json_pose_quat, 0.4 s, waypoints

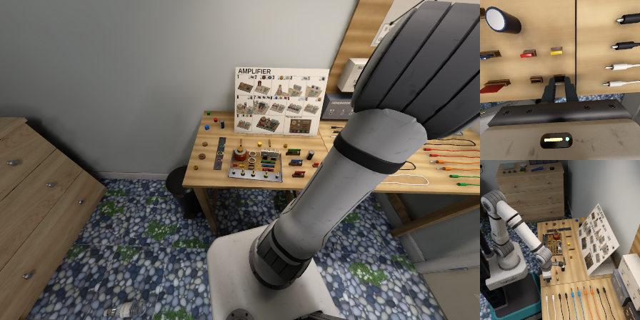R 263 -320 25, 0 0 -100, -27 -96 0, 18. Base. Head -14 50. Camera -2 131 552, 62 -15 -77, -24 -97 0
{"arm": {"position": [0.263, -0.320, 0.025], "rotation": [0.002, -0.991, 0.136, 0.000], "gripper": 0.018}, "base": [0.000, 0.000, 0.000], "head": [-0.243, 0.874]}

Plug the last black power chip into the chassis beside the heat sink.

{"arm": {"position": [0.263, -0.319, 0.036], "gripper": 0.008}}
